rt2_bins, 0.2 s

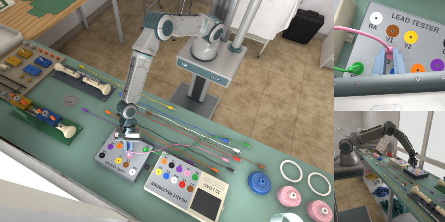R 763 -57 83, 48 24 -85, 45 -89 -1, 12. Base. Camera 951 207 958, -46 -22 -86, -49 87 5

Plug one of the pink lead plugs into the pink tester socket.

0 128 128 128 128 128 128 255 128 128 128
